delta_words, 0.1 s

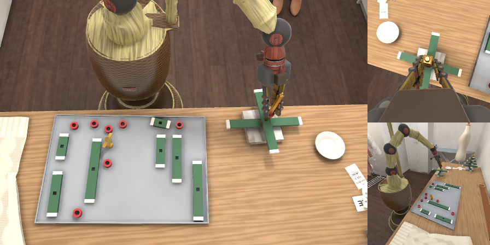R 333 942 502, 16 90 -41, -93 -1 -37, 25. Base. Camera 1080, 3 90 43, 100 -4 0

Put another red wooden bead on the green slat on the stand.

R down 27 tipaway 0 close 25 B500500500
